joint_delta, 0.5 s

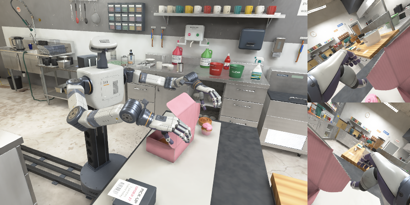R joints 79 29 -44 53 77 -49 -14, 822 -217 1066, 42 33 -85, 79 34 52, 58, tips 15 10 125, 21 83 125, 4 83 125, -12 84 121, -28 86 109. L joints 78 34 -56 77 50 -49 31, 782 165 1068, 48 -24 -85, -84 16 -52, 59, tips 15 -10 124, 21 -84 125, 4 -83 125, -13 -84 122, -27 -86 109. Torso joints 601. Camera 1130 -774 1484, -57 72 -39, 77 63 3

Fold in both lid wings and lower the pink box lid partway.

R477529488583474504568499t500500500i500500500m500500500r500500500 L488506501550467479544499t500500500i500499500m501500500r500500500l500499500
